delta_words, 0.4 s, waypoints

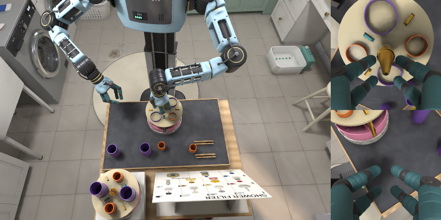R -258 868 528, 46 85 -26, -50 0 -87, 14, tips 19 -15 131, 19 15 131, -19 15 131, -19 -15 131. L -37 857 475, 0 100 0, 61 0 -79, 28, tips 19 22 131, 19 -22 131, -19 -20 131, -19 20 131. Base. Camera 1034, -1 88 47, 100 1 0

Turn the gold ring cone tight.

R right 0 open 1t500500500i500500500m500501500r500499500 L right 19 near 8 ccw 62 open 1t500499500i500501500m500499500r500501500 B500500500
